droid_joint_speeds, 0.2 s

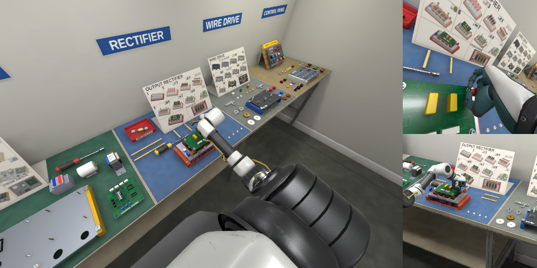R joints 9 30 93 10 -65 29, 502 -450 82, 8 -3 -100, 90 -43 9, 1, tips 18 35 106, 22 56 108, 6 45 63, -10 42 57, -22 41 51. Torso joints 447. Base. Head -40 48. Camera 51 -56 699, 51 -43 -74, -64 -77 0

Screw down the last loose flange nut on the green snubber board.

[0.37, -0.59, -0.38, -1.43, -0.72, 1.39, 1.00, 0.000, 0.000, 0.000, 0.000, 0.000, 0.000, 0.000, 0.000, 0.000, -0.001, 0.005, -0.005, 0.000, 0.000, 0.000, 0.000, 0.000, 0.000, 0.00, 0.00, 0.00]
